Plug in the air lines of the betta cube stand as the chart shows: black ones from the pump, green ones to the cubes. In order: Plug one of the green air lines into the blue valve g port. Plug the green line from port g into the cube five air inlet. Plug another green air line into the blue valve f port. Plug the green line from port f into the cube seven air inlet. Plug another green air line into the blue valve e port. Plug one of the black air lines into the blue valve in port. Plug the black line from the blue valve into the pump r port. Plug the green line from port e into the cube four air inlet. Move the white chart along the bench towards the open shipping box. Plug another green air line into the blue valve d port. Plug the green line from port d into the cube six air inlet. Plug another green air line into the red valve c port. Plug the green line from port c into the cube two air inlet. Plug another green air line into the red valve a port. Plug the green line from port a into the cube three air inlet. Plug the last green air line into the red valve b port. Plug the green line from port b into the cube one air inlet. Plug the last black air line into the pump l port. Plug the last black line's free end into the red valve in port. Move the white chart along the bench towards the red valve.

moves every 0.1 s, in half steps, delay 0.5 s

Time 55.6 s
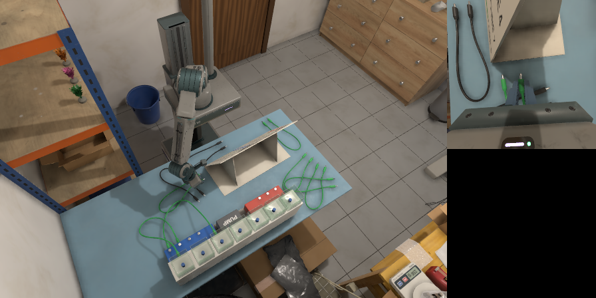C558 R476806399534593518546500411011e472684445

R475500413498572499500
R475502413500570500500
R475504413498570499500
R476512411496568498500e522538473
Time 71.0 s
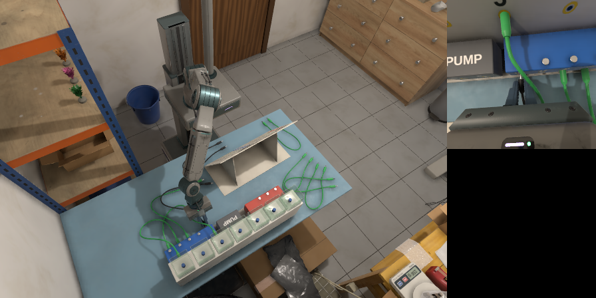C558 R483810348523590462414500449011e487701435

hold
R505496498
R501498503
R496498509
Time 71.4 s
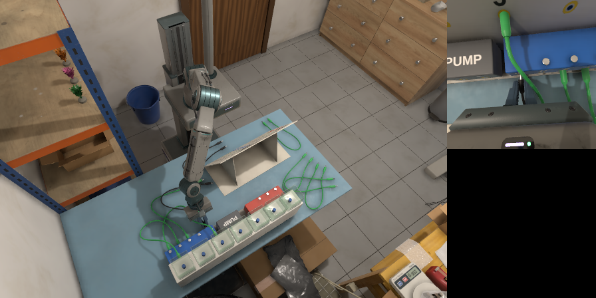C558 R483810348523589461414500449011e487700435

R492500512
R492500507
hold
R497500501
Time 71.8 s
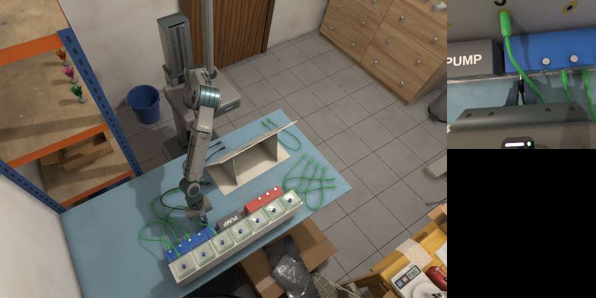C558 R483810348523589461414500449011e486700435

hold
hold
R500498500
R501498498
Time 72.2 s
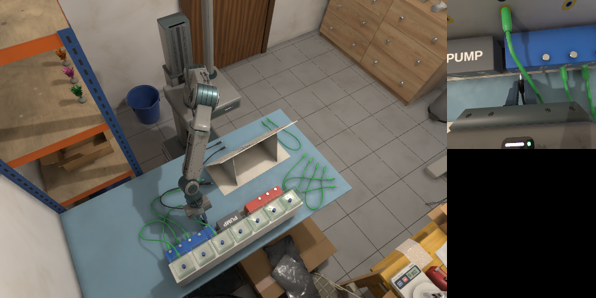C558 R482810349524588460414500448011e485698435

R504498495
R507498490500498500500
R509498486
R510498485
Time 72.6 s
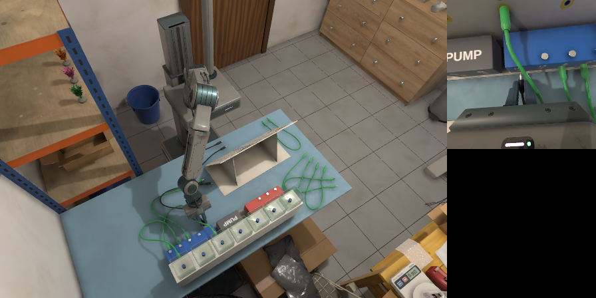C558 R481810349524589460414500448011e484698435

R510500489
hold
R510500489
hold
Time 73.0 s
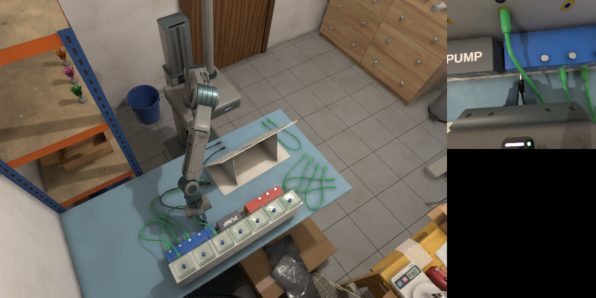C558 R482809348524589460415500448011e485700435

hold
R505500494
R500500500
R497500505
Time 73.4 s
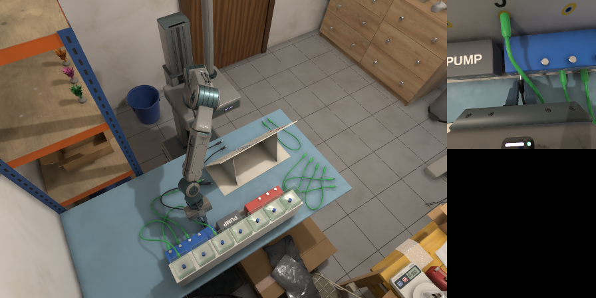C558 R482809348524589461415500448011e486700435

R497500507
hold
R500500496
R505502489
R507500486
R509500486
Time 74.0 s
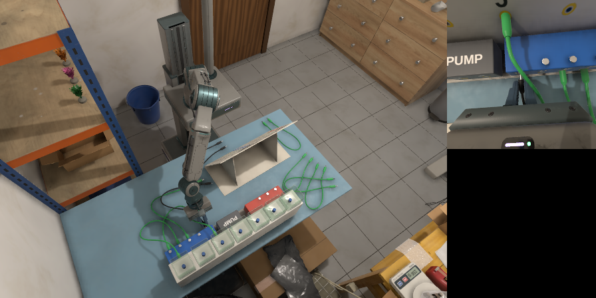C558 R483809348524589460415500448011e485699435

R510498485
hold
R511500486
hold
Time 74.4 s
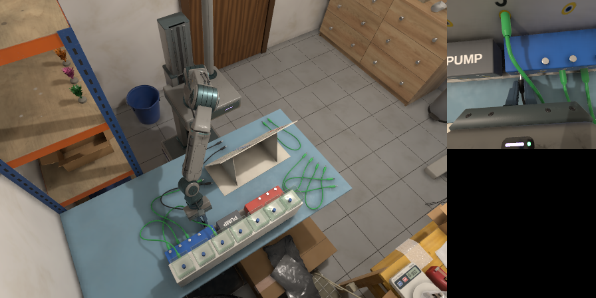C558 R483810348524589461415500448011e485700435

hold
R507498490
R503498495
R500498500
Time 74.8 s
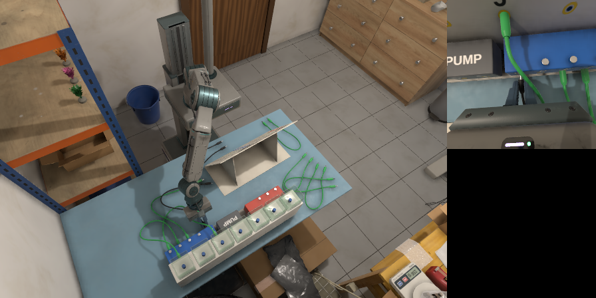C558 R482810348524589462415500448011e486701434

R497500505
R497504507
R496506505
R501506498
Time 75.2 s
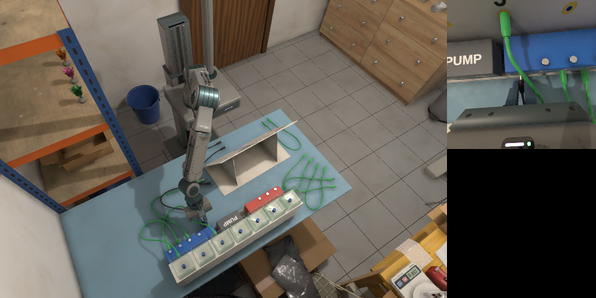C558 R482810348524589461415500448011e486700435

R504504491
R508502488
R509502486
R509502486
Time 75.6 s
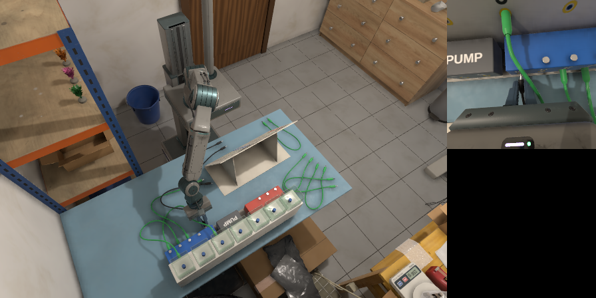C558 R482810348524588460415500448011e484699435

hold
R508502488
hold
hold
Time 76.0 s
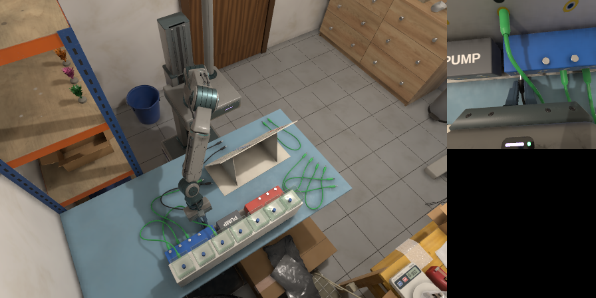C558 R483811347525589461415500447011e485701434

R503502495
R500502500
R497500505
R496498509e503494504
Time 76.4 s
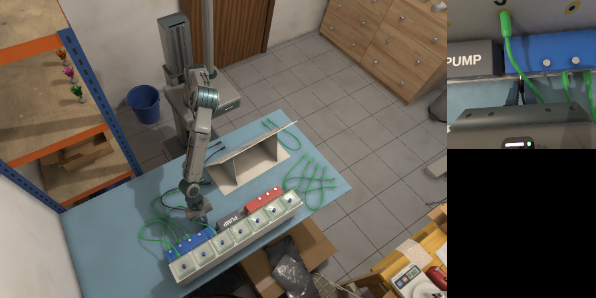C558 R483810347524589461415500448011e485701434

R494498508
hold
hold
hold
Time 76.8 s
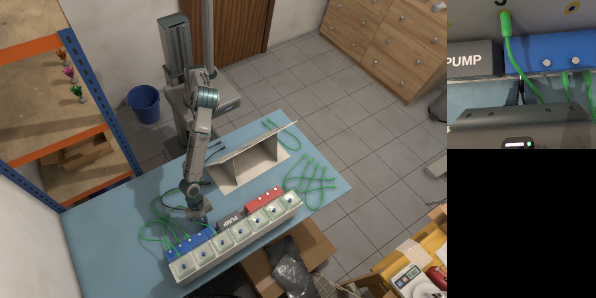C558 R483811347524589460415500448011e485700434

R499498502508500506500
R498496504519500511500
R499494506524500514500
R499494506523500516500
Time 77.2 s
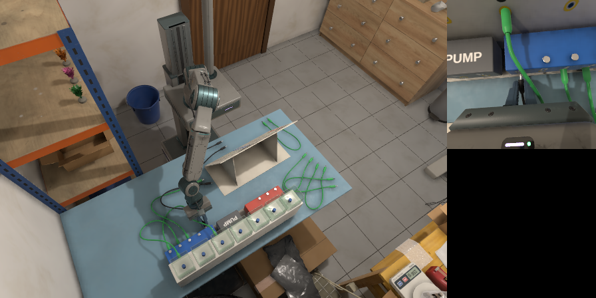C558 R482810348524589460415500448011e485700435

hold
R500498500505500504500
hold
R500500500
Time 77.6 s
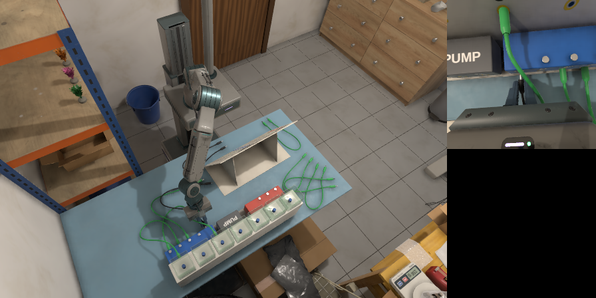C558 R482810349520593468415500448011e491703434

hold
hold
hold
R497500501
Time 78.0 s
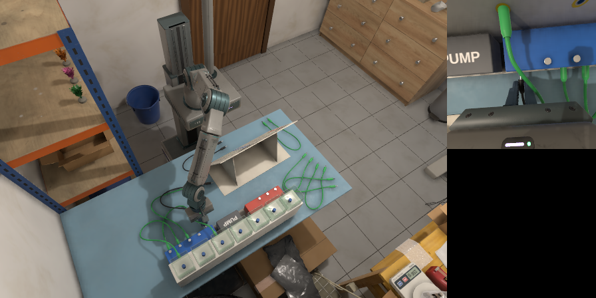C558 R482809349514596476415499448011e495705434

hold
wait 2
R498500499
R499500497
R503500495
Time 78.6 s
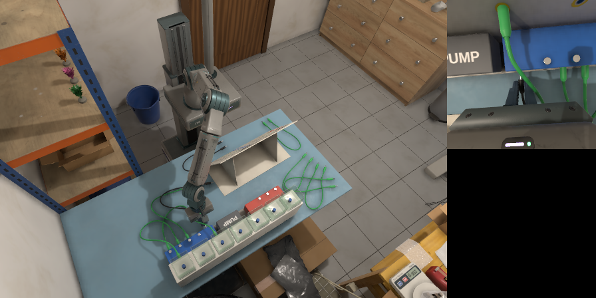C558 R481809349514596476415499448011e495705434

R507500490
R509500486
R510498485
R508498488
R505498489
R504498491498500499500
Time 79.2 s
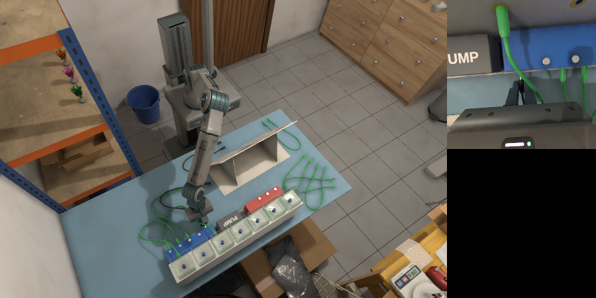C558 R482809349514596476415500448011e495706434

hold
hold
hold
R505498489
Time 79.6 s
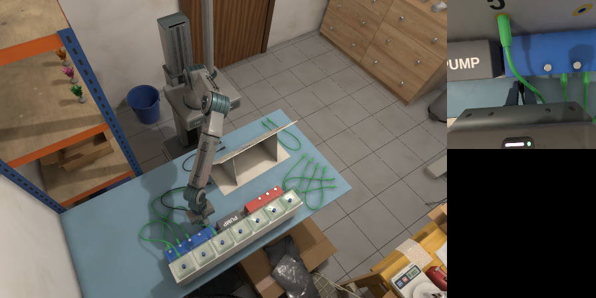C558 R483809347514596477415500447011e495708433

R507498486
R510498485
R509498482
R507498486
R504498491
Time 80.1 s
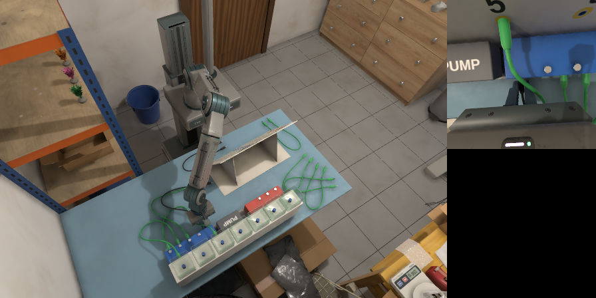C558 R483809346514596477415500447011e495708433

R501498498
R497498501
R496498503
hold
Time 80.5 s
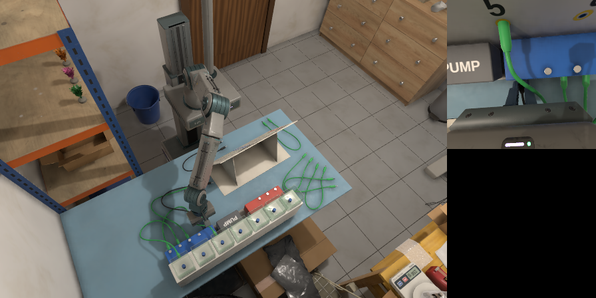C558 R484809345514597478415500447011e495709432

hold
R497498501500502500510
R498500499500502500509
hold
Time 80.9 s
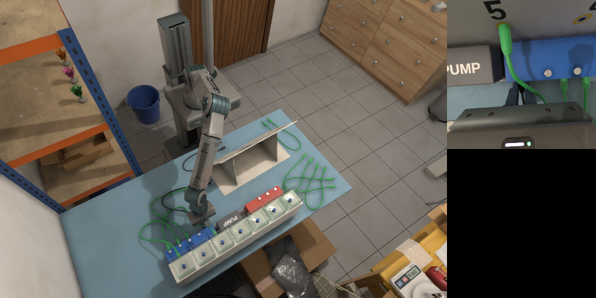C558 R484809345514596476415500447011e495708433

hold
hold
hold
R502500501
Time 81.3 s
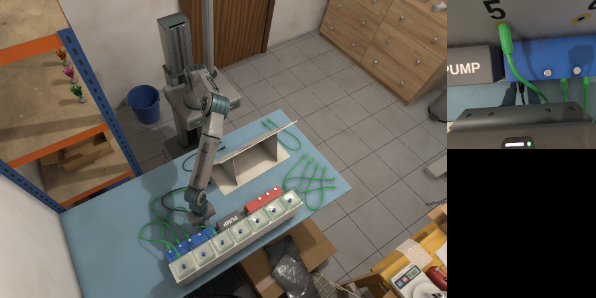C558 R484809345514596476414500448020e495708433

hold
hold
hold
R499492502
R497482505500498500500
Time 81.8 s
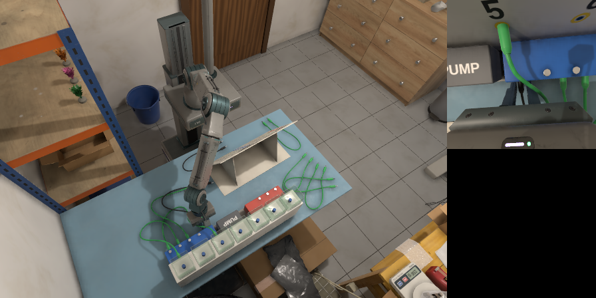C558 R484809345514596476414500448020e495709433

R494464517498494499500
R490446531495490496497e491444529
R486428553490482493500
R484424570487474489500
R484434583489462490500
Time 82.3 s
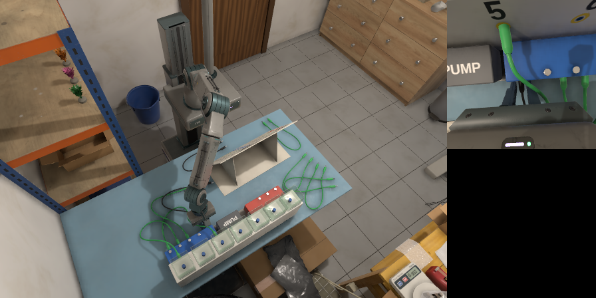C558 R484808346514596476415500448020e495707433

R483454590493450492500
R484482592496438494500
R483502594499430497500
R483514596500426500500e466484510
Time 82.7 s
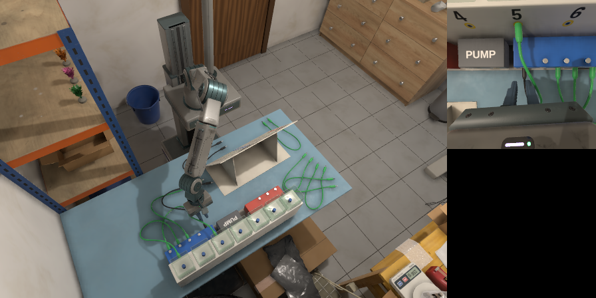C558 R482796354520594473420500440017e493696439

R484516597502426501500
R484516592502428501500
R482516584502434501500
R487512565502450501500
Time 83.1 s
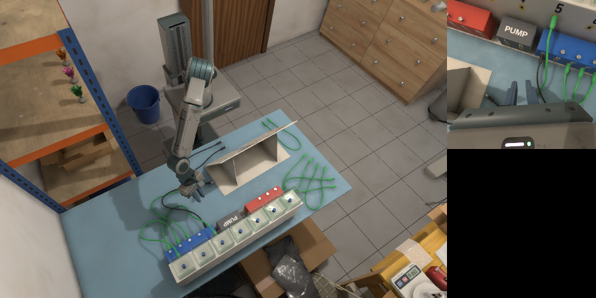C558 R478789375536591481454499411017e478679450

R491508542502466501500
R496504522
R498502508501494498500
R497500501
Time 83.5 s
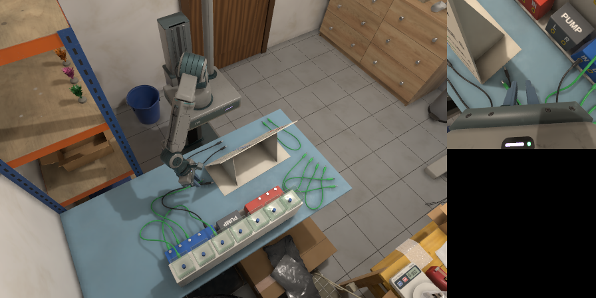C558 R475792394540591501504499400017e473676452

R498500499
R503502499
R522510504502500496500
R543522507503500490500
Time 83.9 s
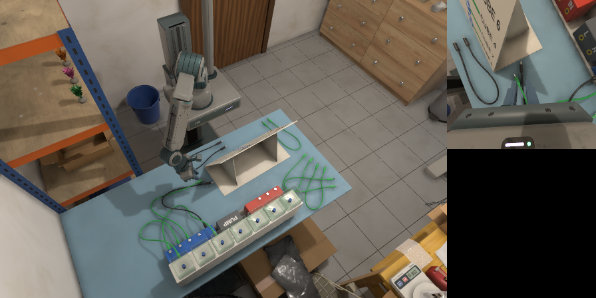C558 R474793400540591508519500402017e471676453

R557542510502502486500
R563556513503500484500
R544554510503500488500e502534468
R520542505e503528475
